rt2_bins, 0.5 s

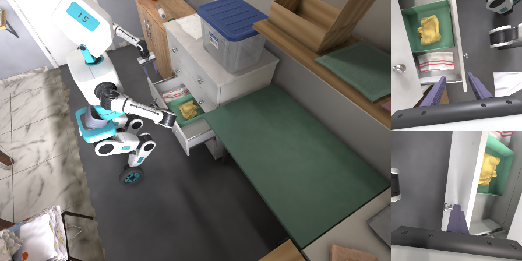R 370 -178 155, 42 -1 -91, 91 -4 42, 0. L 430 248 322, 9 0 -100, -100 4 -9, 68. Base. Camera 57 -1156 1452, 27 52 -81, 86 -51 -4

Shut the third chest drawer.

0 169 126 126 127 96 128 255 128 128 128 128 128 128 120 128 128 128
